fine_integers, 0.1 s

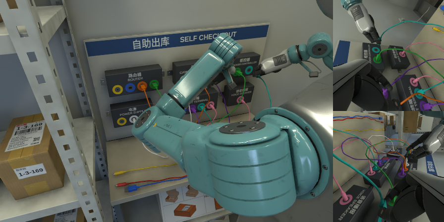R 541 -240 278, 73 -13 -67, 15 99 -3, 4, tips 15 34 124, 16 60 125, 7 45 63. L 524 -15 289, 55 19 -81, -32 95 0, 12, tips 15 -28 124, 15 -66 125, 7 -43 74. Base. Camera -62 400 625, 78 -30 -54, -38 -93 -2
54066,-24027,27772,1617,23030,-1096,368,1515,3365,12389,1555,5973,12547,669,4494,6260,52447,-1526,28882,-4089,24888,1333,1160,1521,-2802,12440,1542,-6605,12542,663,-4318,7415,0,0,0

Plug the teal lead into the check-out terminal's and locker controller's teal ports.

53865,-24026,27871,1613,23033,-1095,0,1561,4294,12101,1662,5028,12236,663,4469,6316,52440,-1624,28788,-4081,24890,1331,1156,1523,-2759,12435,1514,-6633,12542,666,-4306,7415,5,-1,1
